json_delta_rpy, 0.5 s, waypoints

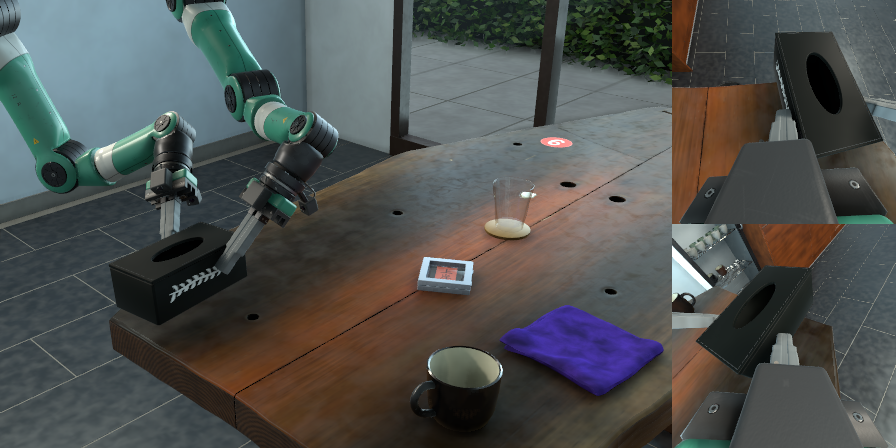R 401 -28 94, 77 -36 -54, -59 -71 -38, 0. L 516 24 101, 4 -68 -73, -96 -23 16, 0. Base. Camera 1540 -368 671, -79 45 -42, 50 87 0

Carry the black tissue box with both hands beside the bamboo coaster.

{"right": {"position": {"x": 4.8, "y": 3.4, "z": 2.3}, "rotation": {"roll": 0.3, "pitch": -0.8, "yaw": 0.2}}, "left": {"position": {"x": -7.0, "y": -4.7, "z": -1.2}, "rotation": {"roll": -0.6, "pitch": 1.0, "yaw": -1.5}}, "base": {"forward": -0.1, "left": 0.5, "turn_left": 0.0}}
